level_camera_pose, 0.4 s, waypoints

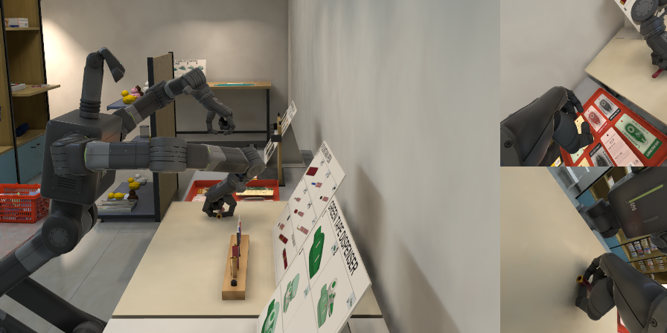R -102 585 1876, 4 95 31, -99 0 12, 3, tips 17 34 106, 18 60 107, 7 43 67, -10 40 60, -21 39 54. L -108 378 2180, 0 100 0, -95 0 30, 10, tips 17 -29 106, 18 -65 108, 6 -43 74, -10 -40 66, -21 -39 60. Base. Camera 582, 0 22 98, 100 1 0
R475646719504595531401500512003t500500500i500500500m500500500r500500500l500500500 L473595795500600500405500530010t500500500i500500500m500500500r500500500l500500500 B500500500

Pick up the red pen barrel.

R475643719504595531401500512000t501508497i501492497m500500497r500501497l501501498 L473595795500600500404500530010l500501500
